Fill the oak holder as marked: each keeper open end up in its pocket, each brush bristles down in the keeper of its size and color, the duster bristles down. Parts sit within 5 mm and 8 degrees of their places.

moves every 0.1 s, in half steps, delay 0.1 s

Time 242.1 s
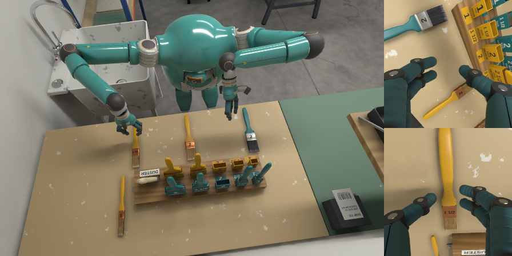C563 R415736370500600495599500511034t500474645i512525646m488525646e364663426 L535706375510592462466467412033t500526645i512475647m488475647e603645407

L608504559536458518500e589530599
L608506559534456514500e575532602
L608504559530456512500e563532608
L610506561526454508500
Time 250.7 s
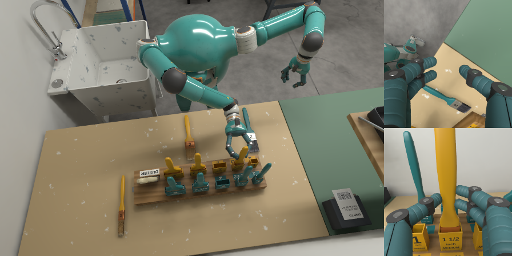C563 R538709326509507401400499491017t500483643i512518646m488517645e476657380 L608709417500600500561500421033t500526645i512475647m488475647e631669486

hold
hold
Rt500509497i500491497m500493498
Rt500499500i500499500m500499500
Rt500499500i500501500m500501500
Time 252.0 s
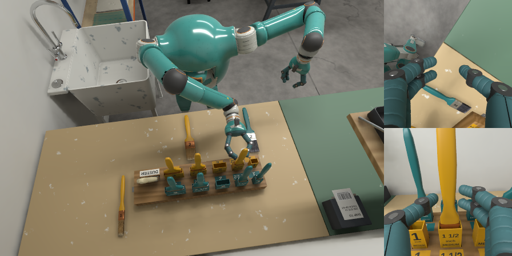C563 R537711327509507401400499491031t500476644i512524646m488523646e476658380 L608709417500600500561500421033t500526645i512475647m488475647e631669486

R496486554t500498501
R498488558502504494500i500501500m500501500
R502490552506508488500
R510492544516516470500t500499500m500501500
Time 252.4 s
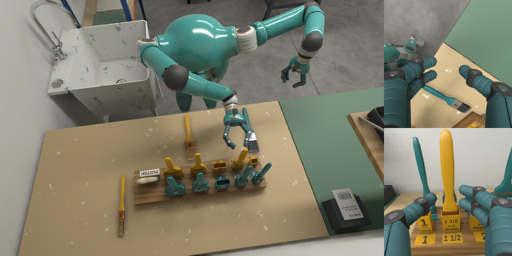C563 R537708339508508401400502492034t500474645i512525646m488524646e477655382 L608709417500600500561500421033t500526645i512475647m488475647e631669486

R518496542528524446500m500501500e512508504
R520502540534532428500e520492516
R522506538534538418500e520488518
R524508538534542414500e516492514
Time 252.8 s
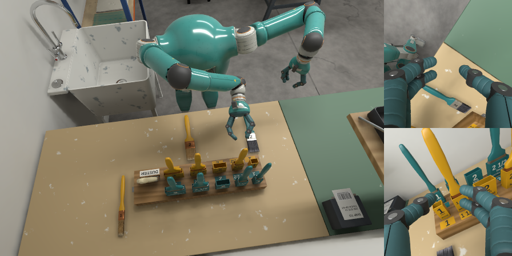C563 R540708348496527404411543516035t500473645i512525646m488525647e481655383 L608709417500600500561500421033t500526645i512475647m488475647e631669486

R522510536532546416500e514492514
R522510538530550418500e512510504
R524514542530554420500e508510502
R522514542530558424500e508508502
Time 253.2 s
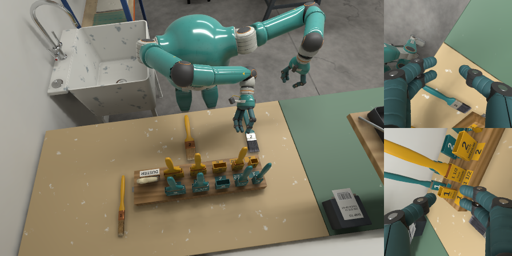C563 R545711357488554416463576554035t500473645i512525646m488525647e484655386 L608709417500600501561500421033t500526645i512475647m488475647e631669486

R524516544530560426500e506518496
R524520544530562430500e500530488
R522522544532564434500e498536484
R522522544536568438500e498540484
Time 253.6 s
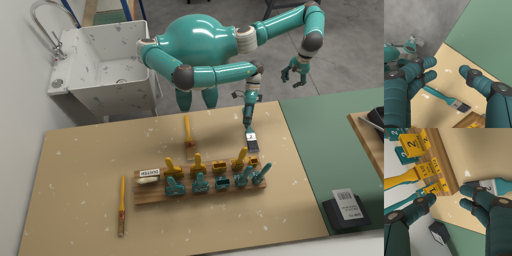C563 R549715366489574434524567571035t500473645i512525646m488525647e485659385 L608709417500600500561500421033t500526645i512475647m488475647e631669486

R524526544538572444500e494544484
R524528542542576452500e498542488
R524530540544578458500
R524536536544576468500
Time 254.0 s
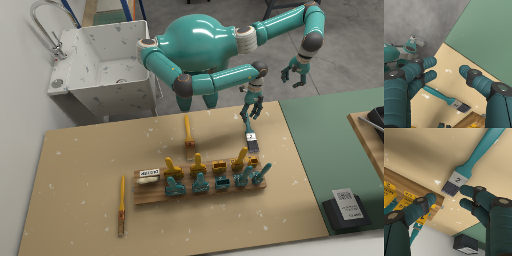C563 R555721378497594466585520549035t500473645i512525646m488525647e485667382 L608709417500600500561500421033t500526645i512475647m488475647e631669486

R524548536542570480500
R520554528534552490500
R512556518518526496500
R506542508506508498500
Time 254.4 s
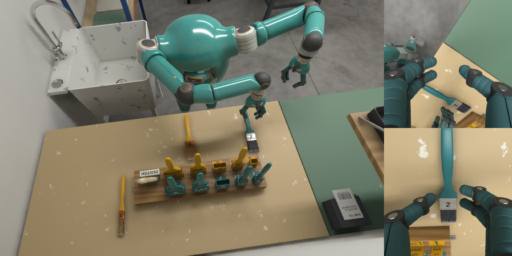C563 R560730385500600492599501511035t500473645i512525646m488525647e486679381 L608709417500600500561500421033t500526645i512475647m488475647e631669486

hold
R500504500
hold
hold
R498510498
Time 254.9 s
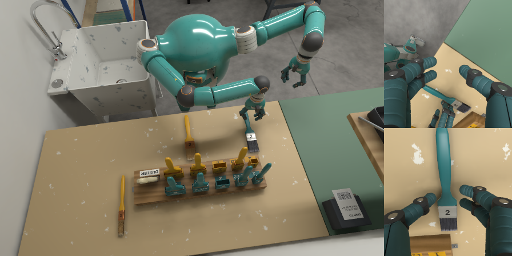C563 R561736386500600495600500507035t500473645i512525646m488525647e486683381 L608709417500600500561500421033t500526645i512475647m488475647e631669486

R496524498
R494538500
R494546500
R496548500e496520498
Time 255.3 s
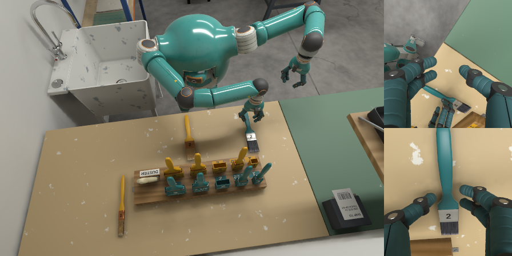C563 R560740386500600495600500507035t500473645i512525646m488525647e486686381 L608709417500600500561500421033t500526645i512475647m488475647e631669486

R500542500t500503500i500497500m500497500
R500532500t500504499i500498500
R500524500t500502500i500498500
Rt500505499i500497500m500496499
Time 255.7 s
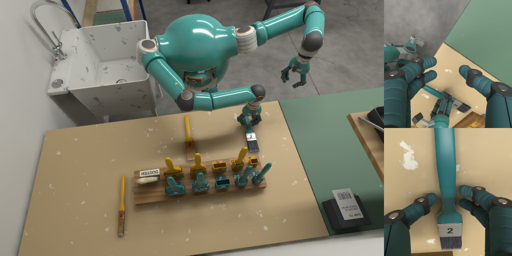C563 R560750386500600495600500507031t500475645i512524646m488524646e485690381 L608709417500600500561500421033t500526645i512475647m488475647e631669486

Rt500507498i500495499m500495498
Rt500513496i500490498m500491497
R498506500t500518493i500484496m500486496
Rt500518492i500484495m500486495
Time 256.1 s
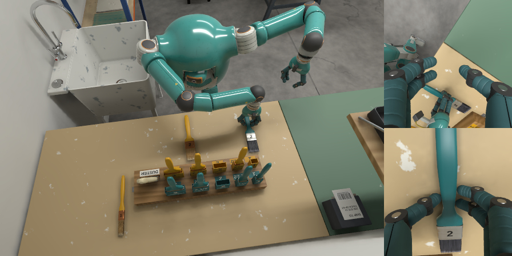C563 R560750386501600495600499507020t500482643i512520645m488518645e485691381 L608709417500600500561500421033t500526645i512475647m488475647e631669486

Ri500483495m500485495
Rt500517492
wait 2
R494482496498498502500t500518492
R488458492498494502500
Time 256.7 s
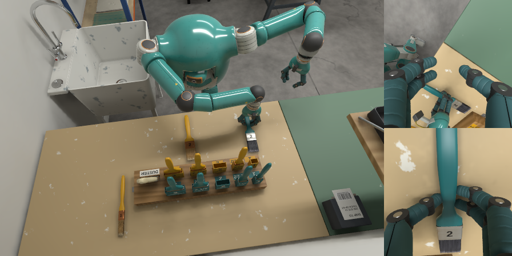C563 R560750386501600495600499507017t500484643i512519645m488517645e485691381 L608709417500600500561500421033t500526645i512475647m488475647e631669486

R478432482496476502500
R466418472490456504500
R460420466484438508500
R458426464478426512500e466440484
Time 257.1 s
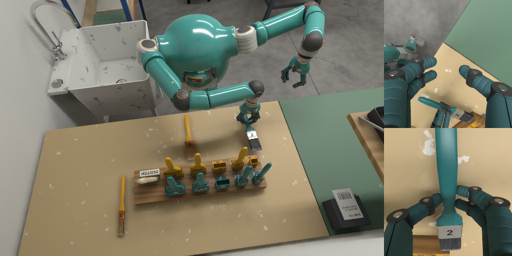C563 R555738382501600492597501525017t500484643i512519645m488517645e481683378 L608709417500600500561500421033t500526645i512475647m488475647e631669486

R460434464474420516500e468440488
R462436462470420520500e464444490
R462440458468422524500e468446494
R462440456468426528500e468442498
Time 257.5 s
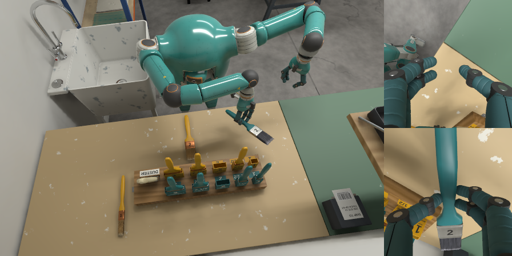C563 R546723374500596473567520572017t500484643i512519645m488517645e473671375 L608710417500600501561500421033t500526645i512475647m488475647e631669486

R464440454468428534500
R464442454468430538500
R466442452468432542500
R468444450470436546500
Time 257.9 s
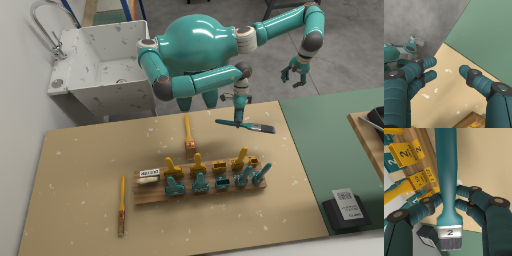C563 R538710363499587451513549586017t500484643i512519645m488517645e466659375 L608709417500600500561500421033t500526645i512475647m488475647e631669486

R470446448470438548500
R470448446468440552500
R472450446468442556500
R474452446468446558500
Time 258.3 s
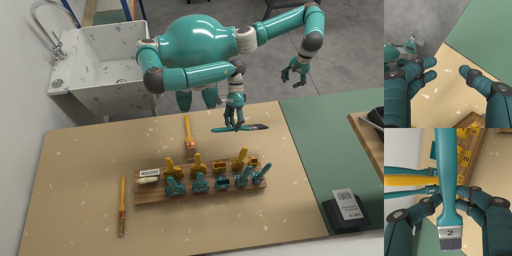C563 R532699353498575434463561570017t500484643i512519646m488517645e459650376 L608709417500600500561500421033t500526645i512475647m488475647e631669486

R476456444468448562500
R476458442468452566500
R478460438464456566500e478464516
R478460432460460564500
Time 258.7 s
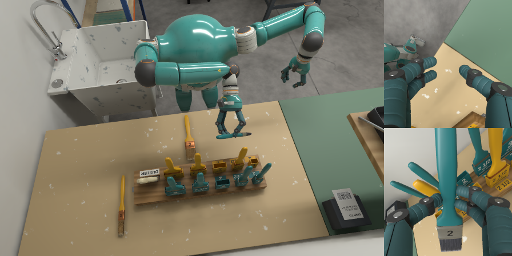C563 R526688338499554416412540527017t500484643i512519646m488517645e454643378 L608709417500600500561500421033t500526645i512475647m488475647e631669486

R478464422454468560500
R477472412450476548500
R481486408454484526500
R485502412462488508500
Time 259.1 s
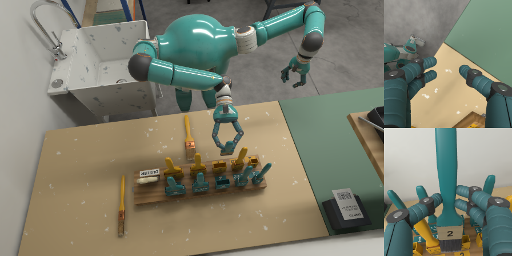C563 R521679321504524403400501496017t500484643i512519646m488517645e449638380 L608709417500600500561500421033t500526645i512475647m488475647e631669486

R492520432478492500500
R496528458490496498500
R500520482
hold
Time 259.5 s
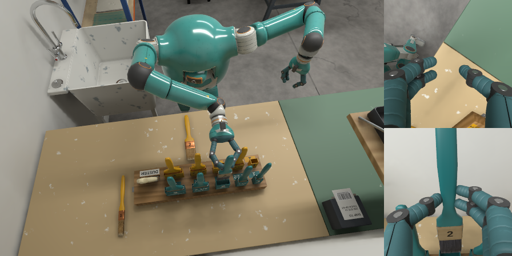C563 R519682306509506401400497491017t500484643i512519646m488517645e448645376 L608709417500600500561500421033t500526645i512475647m488475647e631669486

hold
hold
R502508500502502498500
R502516500502504498500t500517493i500484494
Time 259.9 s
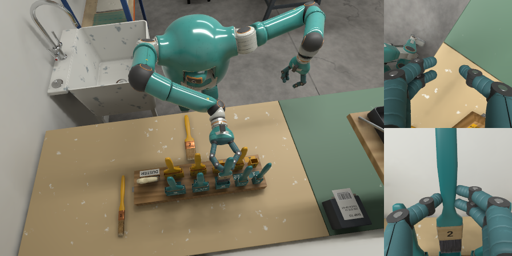C563 R519683305509505401400497490017t500484643i512519646m488517645e448646376 L608709417500600500561500421033t500526645i512475647m488475647e631669486

R502520500
R500520500
R500522500
R500524500
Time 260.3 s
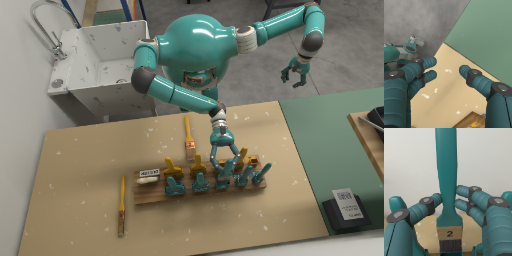C563 R520687305508506400400498492017t500484644i512519646m488517645e450648375 L608709417500600500561500421033t500526645i512475647m488475647e631669486

R500532500
R500540500
R500548500
R500548500
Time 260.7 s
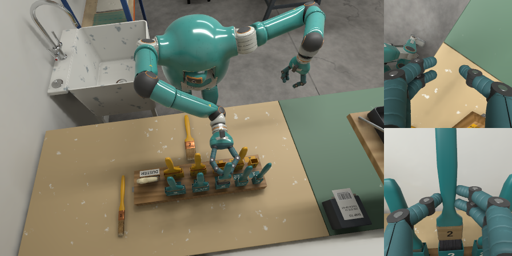C563 R520695305508506400400498492017t500484644i512519646m488517645e451653373 L608709417500600500561500421033t500526645i512475647m488475647e631669486

R500542500
R502536502
R502534502
R500532500
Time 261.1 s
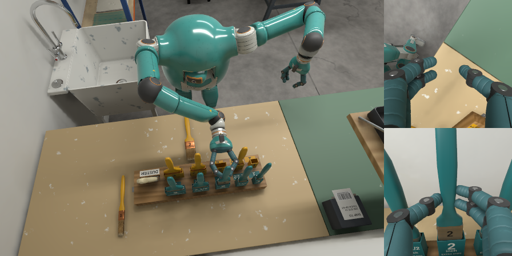C563 R520704306508506400400498492017t500484644i512519646m488517645e454658371 L608709417500600500561500421033t500526645i512475647m488475647e631669486

R500528500
R500524500
R500518500
R500514500
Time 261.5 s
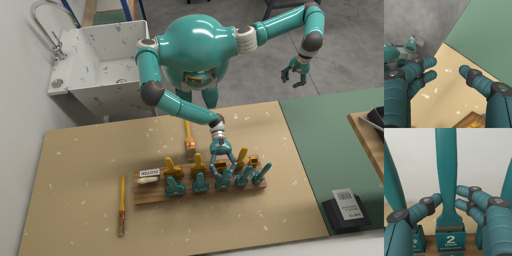C563 R520710306508506400400498492017t500484644i512519646m488517645e455663370 L608709417500600500561500421033t500526645i512475647m488475647e631669486

hold
R500502500
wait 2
Rt500509497i500491498m500493498
Rt500499500i500499500m500499500
Rt500499500i500501500m500501500
R500502500t500498500i500503500m500503500
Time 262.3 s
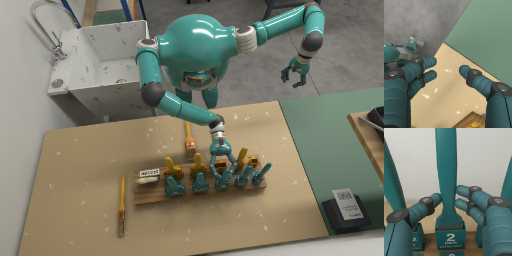C563 R520711306508506400400498492019t500483644i512519646m488517646e455664370 L608709417500600500561500421033t500526645i512475647m488475647e631669486

Rt500497500i500504500m500504500
hold
Rt500497500
Rt500497501i500501500m500503501
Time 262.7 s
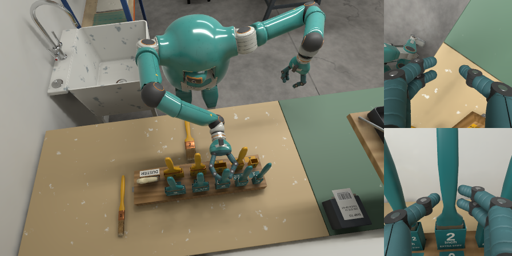C563 R520712306508506400400498492026t500479644i512523646m488521646e455664370 L608709417500600500561500421033t500526645i512475647m488475647e631669486

Rt500496501i500501500
Ri500501500m500503501
R500498510m500502500
R498494526t500498500i500501500
